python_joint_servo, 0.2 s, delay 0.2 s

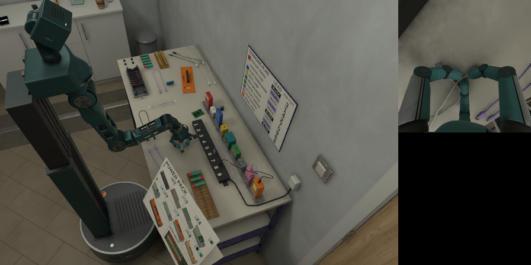R joints 4 5 106 6 -74 156, 465 -39 2, -1 -17 -99, -95 -30 6, 15, tips 0 -14 134, 14 8 136, -14 8 136. Torso joints 715. Base. Camera 204 -963 1298, 23 59 -77, 94 -35 1
arm.servo_j([0.066, 0.093, 1.841, 0.109, -1.297, 2.714])
arm.gripper.move(0.015)
arm.move_thumb(0.000, -0.014, 0.134)
arm.move_index(0.014, 0.008, 0.136)
arm.move_middle(-0.014, 0.008, 0.136)
torso.move(0.715)
base.move(0.000, 0.000, 0.000)

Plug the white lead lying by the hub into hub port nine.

arm.servo_j([0.064, 0.093, 1.794, 0.106, -1.271, 2.713])
arm.gripper.move(0.017)
arm.move_thumb(0.000, -0.018, 0.138)
torso.move(0.714)
